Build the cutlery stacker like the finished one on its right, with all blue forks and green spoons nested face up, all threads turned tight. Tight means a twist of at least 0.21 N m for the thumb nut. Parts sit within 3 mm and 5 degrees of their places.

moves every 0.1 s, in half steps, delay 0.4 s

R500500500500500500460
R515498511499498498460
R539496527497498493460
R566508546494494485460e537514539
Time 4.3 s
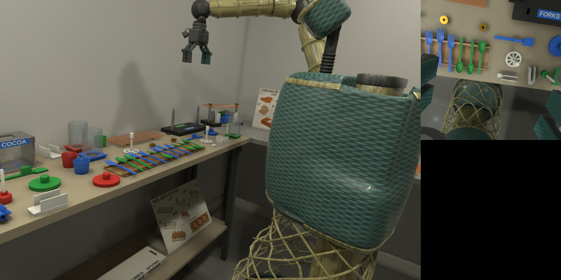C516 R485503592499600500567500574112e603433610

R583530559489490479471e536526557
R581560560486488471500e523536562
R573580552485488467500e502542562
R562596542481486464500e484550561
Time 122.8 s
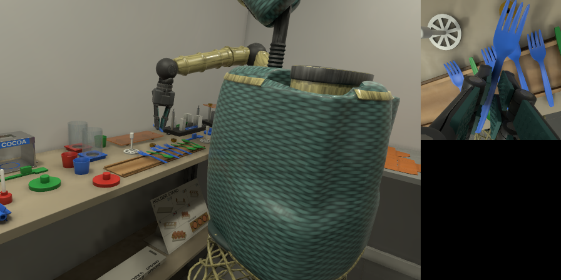C516 R455569545493600497596507528011e554488610

R526488617491562493500e566508508
R525490615494542496500e559514508
R526492617498524496500e553518509
R527494619e544520508
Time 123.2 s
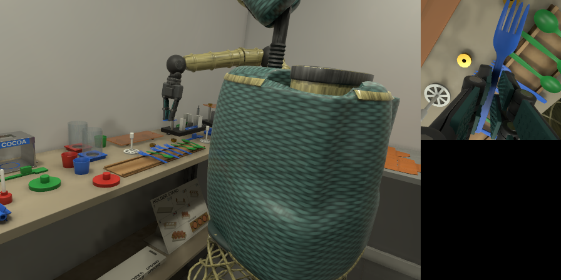C516 R461564570493599491595504470011e574488614

R524496618502502499500e538522508
R523498616e533522508
R525500615e526520506
R526504617e520522507
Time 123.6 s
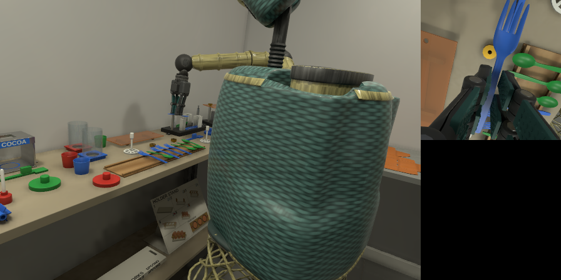C516 R467563596493599489583499444011e588492616

R524508618e516522507
R523514614e509522507
R522518606e503522507
R516524582
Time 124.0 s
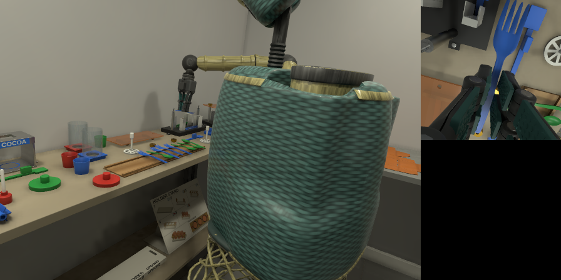C516 R473562622493599489583500444011e596497618

R510528556
R504520526
hold
hold
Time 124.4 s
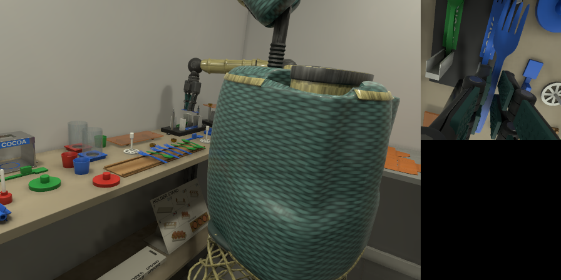C516 R479566646493599489583499444011e598502620

hold
hold
hold
R500524500
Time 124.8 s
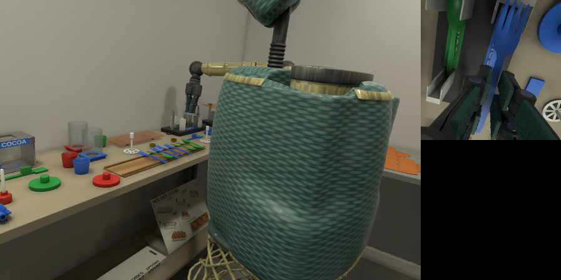C516 R480569651493599490583500444011e598504620

R498548501e499522507
R498560501502500499500e497526508
R499556498506500498500e494520507
R498548496510500494500
R496544495516500491500
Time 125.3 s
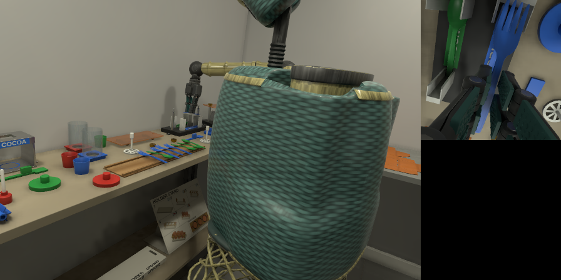C516 R480571651493599490583500444011e597504620

R498546494519500488500
R498540494517498489500
R499522498510500494500
R499506498
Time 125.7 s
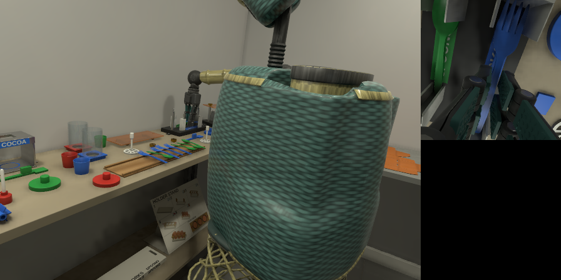C516 R479583651496600493583500444011e596508622

R500500500500500500500
hold
hold
hold
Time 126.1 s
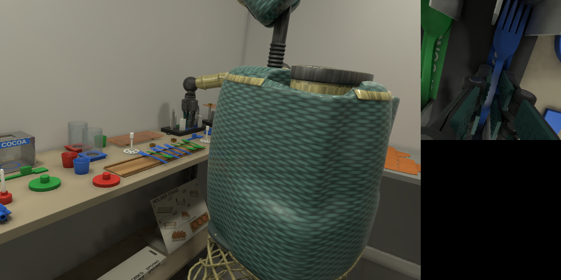C516 R479591650503600505583500444011e591507622

R499500498500500500535
hold
hold
hold
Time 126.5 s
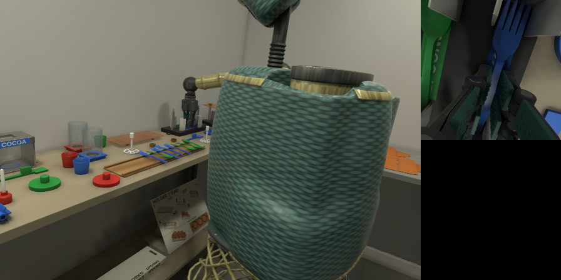C516 R479591650503600504583500444011e591507622

hold
hold
R500490500
R500462500e507492497
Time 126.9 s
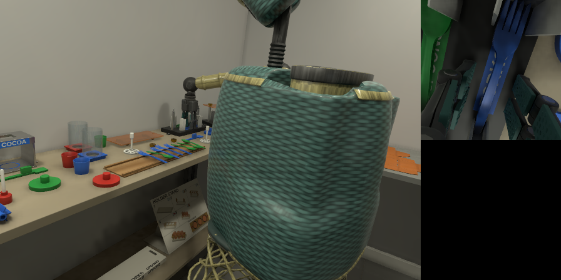C516 R479591650503600504583500444046e591507622

R498430494e508478493
R497404482500496500500e508464488
R492396460500486500500e507458486
R488412427500464500500e507462486
R483436401499444498500e504474490
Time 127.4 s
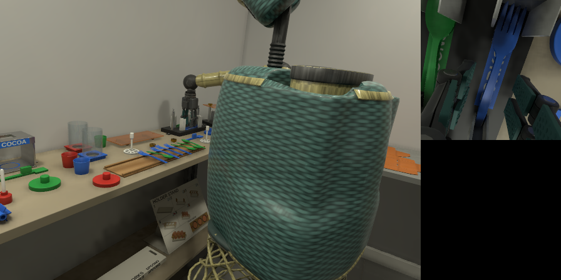C516 R479586650503600504583500444046e592506621

R481456385497430499500e501482493
R479468381498422501500e498486494
R481478378498416501500e492490497
R479484379498416501500e484494498
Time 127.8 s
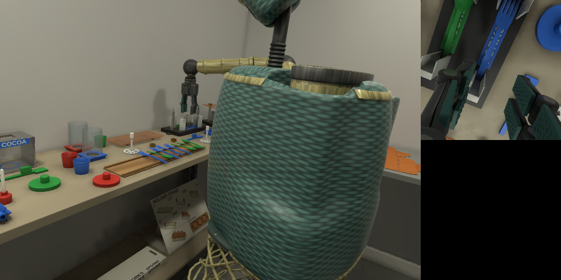C516 R477566639502600505592501461046e594498618

R478488377500416500500e476496499
R480494376500418500500e470496499
R479498375501422502500e463496500
R479502375501430502500e456494498
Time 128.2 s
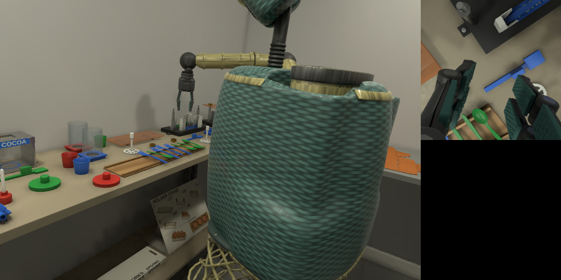C516 R473559613498600505598501519046e594494617

R479506375500448500500e446490494
R478510373500466500500e435486490
R477514375500484500500e429480486
R479516375498494501500e421478481
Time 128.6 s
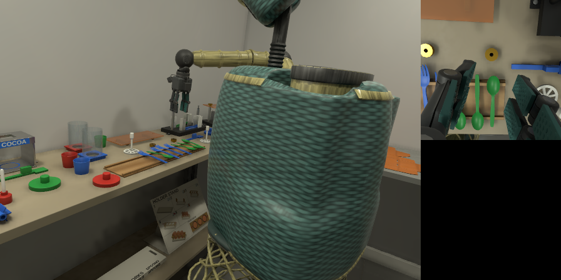C516 R468558587495600505571500571046e587493617

R480522376e417478476
R480528376e409480472
R479536379e405484469
R479546385e402492467
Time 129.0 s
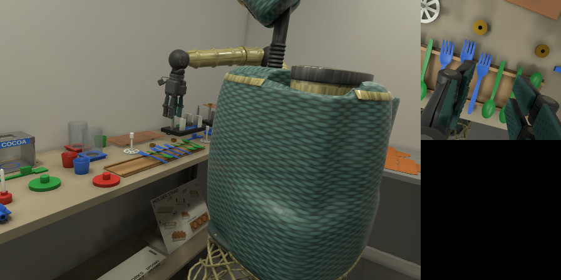C516 R463560560494600505554499584046e574489614

R483562395e400504467
R486568413e407514469
R489568442e432520482
R494556470e461522494
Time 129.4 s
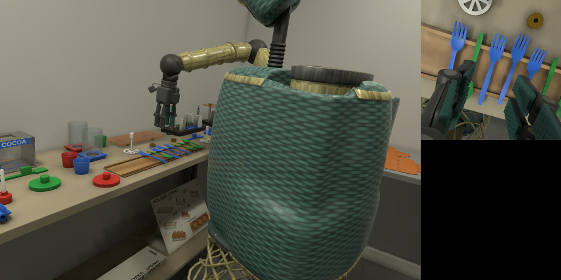C516 R459567534494600505553499585046e554484608

R500530489e486514502
hold
hold
hold
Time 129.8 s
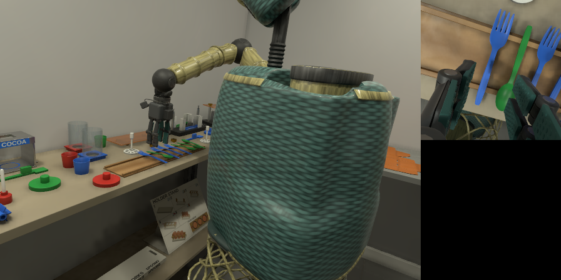C516 R456580518494600505553499585046e535485602

R493524503500502500474
R488546507e483524505
R490552506500502500500e480530504
R494544502e482526503
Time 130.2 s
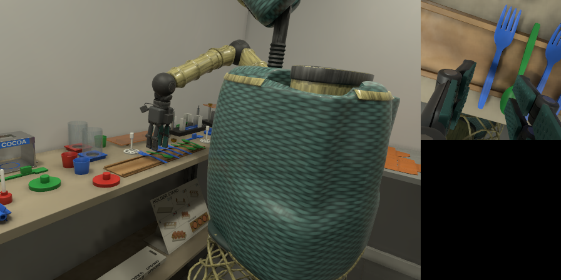C516 R456583517494600504553500585046e533487602

R500526500
hold
hold
hold
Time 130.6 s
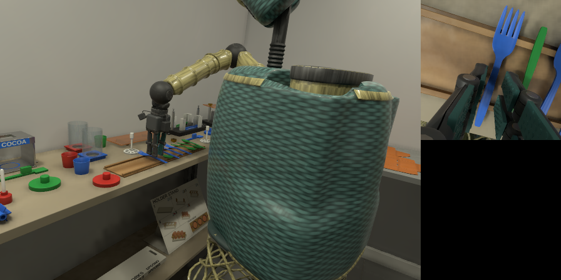C516 R454592518494600504555500584020e530491602

R499500498
hold
R499500498
hold
hold
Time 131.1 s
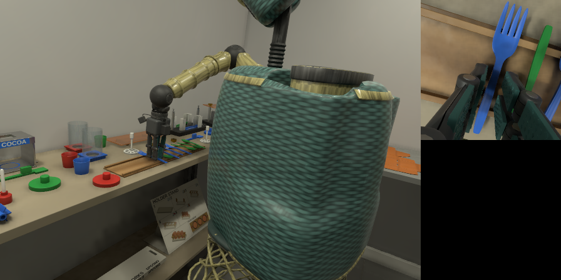C516 R454594518494600504555500584020e529493602

R499500498500500500487
hold
hold
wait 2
R500500500500500500496
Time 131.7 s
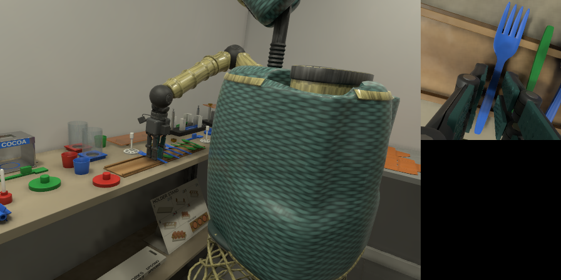C516 R454594518494600504555500584020e529493602

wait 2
R502484504
R503460512
R508440536500506500500e554474515
R515432567497514499500e580484528
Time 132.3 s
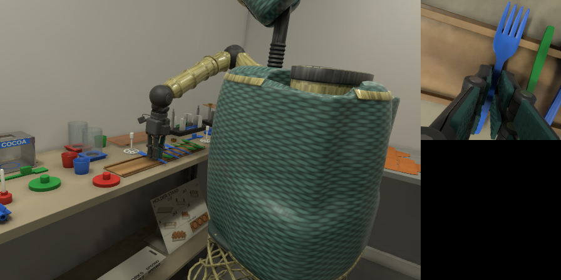C516 R454594518494600504555500584011e529493602

R516434593496524500500e601486536
R519442605494534500500e606490532
R519450609496540500500e605496530
R519456611496542500500e599500525
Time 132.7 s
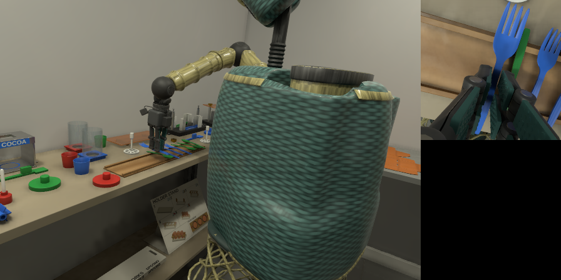C516 R455584523493600504557500582011e535489603

R521462615494544500500e594502520
R521468615494546500500e589506516
R520474617496548500500e581510512
R520478617495548498500e571512510
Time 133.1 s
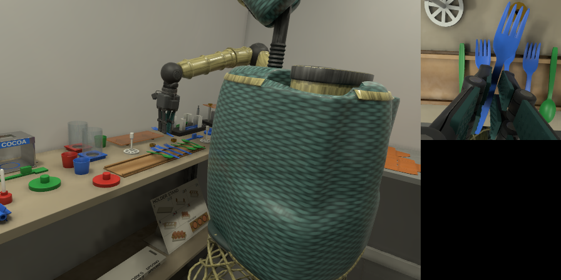C516 R460572546494600501576504564011e558488611

R521482619495548498500e566512508
R521484619495548498500e559512506
R521488619493548499500e550514506
R521492619493548499500e543514504
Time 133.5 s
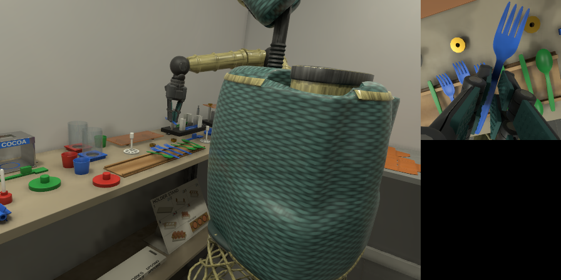C516 R465565572493600498594507534011e577489615

R521498619494546496500e534514503
R521502619494546496500e526514505
R521504619496544495500e519514505
R521508619497542497500e513516505
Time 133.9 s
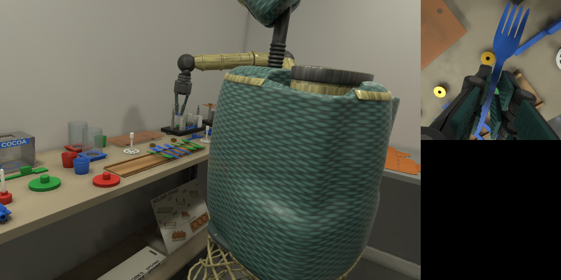C516 R470562598493600494600507498011e591493616

R520516617497538497500e507518506
R520522613497534497500e499520507
R517524599498524496500e494518507
R511522575499512498500e494518507
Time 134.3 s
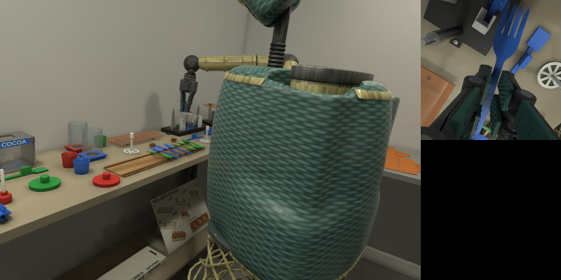C516 R475563624493599491593503465011e597496618

R506516545
R500508517
hold
hold
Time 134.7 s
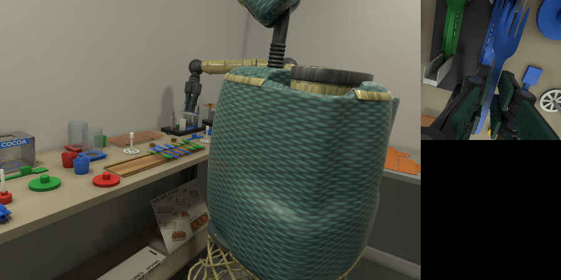C516 R479567647493599489584500445011e598500619

hold
hold
R500522500
R500546500
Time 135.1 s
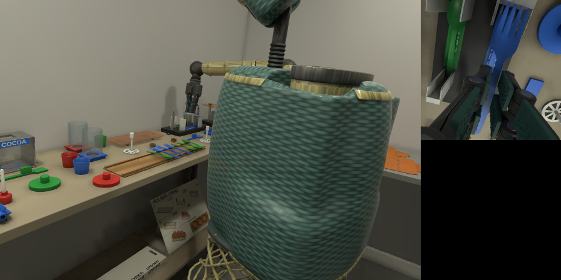C516 R480569651493599489583500444011e597502620

R498558501502500499500e499522507
R500556500506498498500e494518507
R498548496510498494500e488506503
R498542494515500489500e478496500
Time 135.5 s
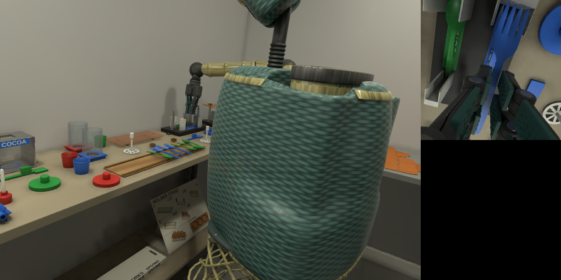C516 R480572652493599489583500445011e597502620

R496540495519500488500e476494499
R498538496517500489500
R499522498510500494500
R499506498
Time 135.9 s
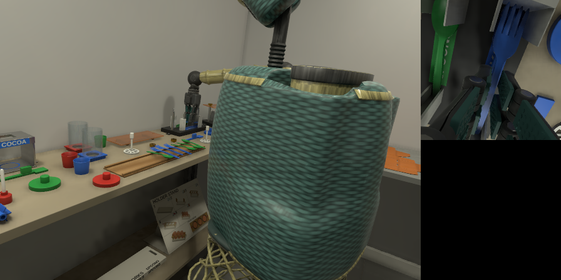C516 R480584652496600494584500445011e596506621

hold
hold
R499502498500500500535
hold
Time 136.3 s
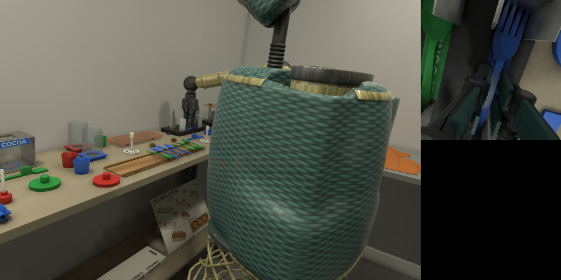C516 R479590651503600504584500445011e591504621

hold
R500498500
hold
hold
hold
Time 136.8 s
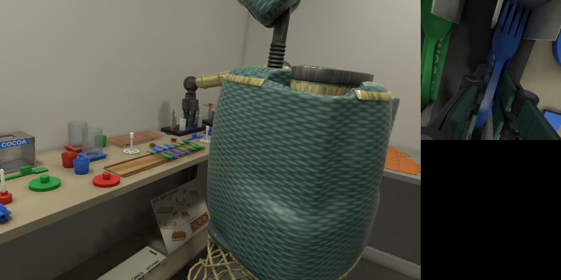C516 R479590651503600504584500445025e591504621

hold
R499482498
R499450498
R497420486e509470490
R495400465e512462487
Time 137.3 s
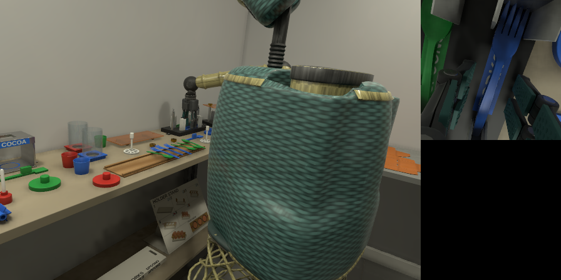C516 R479590651503600504584500445046e591504621

R494404438499496498500e510456483
R490422407499488498500e506458483
R488444386497474497500e500466485
R487460378496460495500e495472489
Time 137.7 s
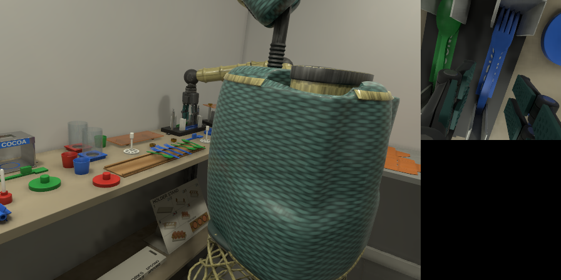C516 R479578649502600504584500445046e592500619

R485472374494452496500e488480492
R486480372492448497500e483484494
R488486371492444497500e476488495
R488492369491440495500e468490496
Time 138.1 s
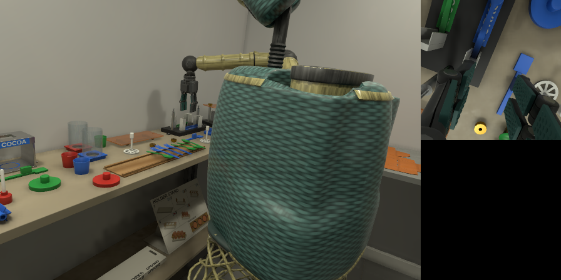C516 R477562628503600504590499457046e594492616

R486498370491440495500e460492497
R486504370490440497500e454496499
R485508368488440498500e448500500
R486514370488440498500e441504498
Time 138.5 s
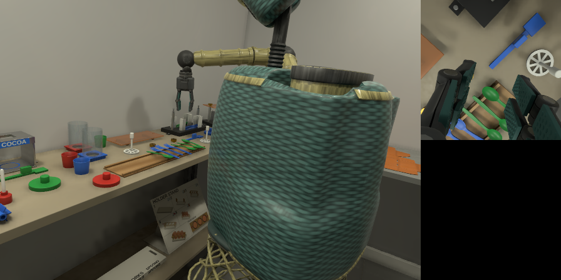C516 R474558601505600502600495496046e591487614

R486518370490440497500e434504497
R486524372491442499500e427508495
R487532373489446500500e420514494
R486542376489450500500e413518492
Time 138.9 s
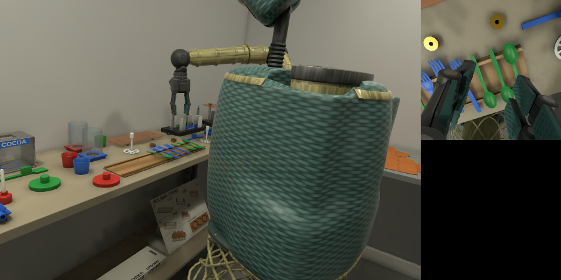C516 R471559573507600498591494540046e581486613

R487552382491460499500e410522491
R488566391494476500500e408522486
R490570413496488502500e424524488
R494566444e442524491
